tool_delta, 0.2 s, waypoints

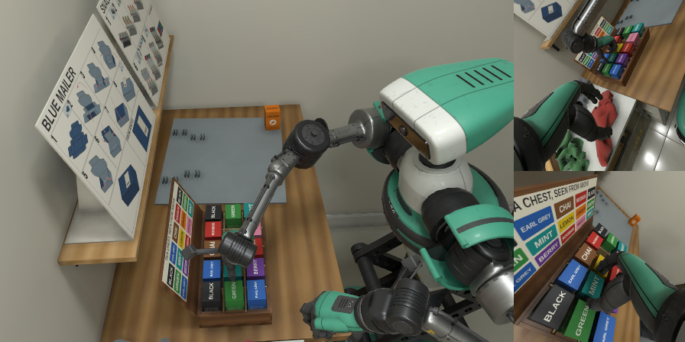R -70 909 651, -1 100 1, -7 -1 100, 60, tips 15 9 125, 24 84 126, 7 84 126, -10 41 65, -21 39 59. L 137 783 410, 0 100 0, 85 0 -53, 60, tips 15 -9 125, 24 -84 126, 6 -84 125, -10 -40 66, -21 -39 59. Base. Camera 1026, -1 68 74, 100 1 0

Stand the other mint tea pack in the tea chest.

R505504496501500480483t500510500i500491500m500489500r500499501l500500500 L501500500500500501501t500500500i500500500m500501500r500500499l500500500 B500500500
